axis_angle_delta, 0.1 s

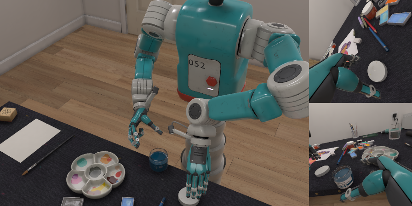R 252 -77 52, 37 83 -42, 92 -39 4, 63, tips 10 -8 81, 16 69 82, 4 70 83, -7 26 44, -14 25 39. L 332 81 54, 1 0 -100, -95 -31 -1, 63, tips 10 8 81, 14 -69 82, 3 -70 83, -8 -70 80, -19 -69 68. Camera 805 246 661, -69 -38 -61, -48 88 -1

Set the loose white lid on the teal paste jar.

right position: 0.9 0.8 -1.0; thumb: 0.0 0.0 0.0; index: 0.0 0.0 0.0; middle: -0.1 0.0 0.0; ring: 0.0 0.0 0.0; little: 0.0 0.0 0.0
left position: 0.5 -0.2 -1.0
